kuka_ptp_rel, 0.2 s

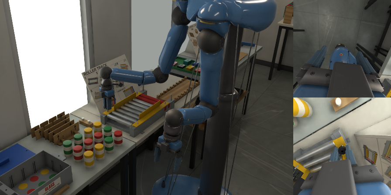R joints 3 11 91 0 -102 -30, 503 -237 99, 0 0 -100, 46 -89 0, 23. L joints 40 -15 127 0 -103 -1, 302 402 147, 13 11 -99, 64 -77 0, 94. Torso joints 777. Base. Camera 623 1502 1081, -18 -87 -47, -98 19 2

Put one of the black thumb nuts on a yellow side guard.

R: PTP_REL {A1 -0.02, A2 0.01, A3 -0.71, A4 -0.01, A5 0.69, A6 0.02}
R: GRIP(0.0)
